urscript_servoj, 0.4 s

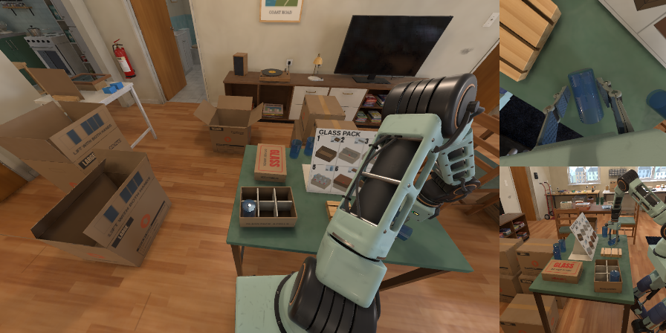R joints 32 46 -39 102 40 48 -136, 287 -428 34, 3 3 -100, 71 -71 0, 63. Torso joints 308. Base. Camera 1 133 666, 70 -2 -72, -3 -100 0
servoj([0.5550, 0.7985, -0.6729, 1.7726, 0.7031, 0.8376, -2.3701])
rq_move(139)
set_torso([0.308])
set_base([0.000, 0.000, 0.0000])

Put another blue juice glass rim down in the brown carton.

servoj([0.2239, 0.8792, -0.8620, 1.8398, 0.5833, 0.6983, -2.1062])
